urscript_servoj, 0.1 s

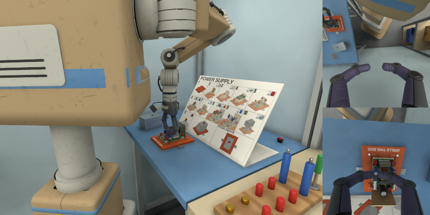R joints 95 35 -126 129 -60 -19 145, 269 -250 49, 4 2 -100, 84 54 4, 6, tips 0 -12 129, 0 10 130. L joints 148 17 -95 109 -83 56 123, 264 138 427, 0 0 -100, -51 86 0, 25, tips 0 21 130, 0 -20 130. Torso joints 587. Base. Camera -399 -294 350, 96 11 -27, 11 -99 -3
servoj([1.6529, 0.6112, -2.1924, 2.2463, -1.0441, -0.3351, 2.5345]) # right
rq_move(243) # right
set_thumb([0.000, -0.012, 0.129]) # right
set_index([0.000, 0.010, 0.130]) # right
servoj([2.5878, 0.2984, -1.6546, 1.8962, -1.4566, 0.9827, 2.1467]) # left
rq_move(205) # left
set_thumb([0.000, 0.021, 0.130]) # left
set_index([0.000, -0.020, 0.130]) # left
set_torso([0.587])
set_base([0.000, 0.000, 0.0000])

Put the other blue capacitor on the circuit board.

servoj([1.6608, 0.5680, -2.1931, 2.2648, -1.0800, -0.3533, 2.6033]) # right
rq_move(255) # right
set_thumb([0.000, -0.008, 0.127]) # right
set_index([0.000, 0.003, 0.127]) # right
rq_move(206) # left
set_thumb([0.000, 0.022, 0.130]) # left
set_index([0.000, -0.021, 0.131]) # left
set_base([0.000, 0.000, 0.0001])
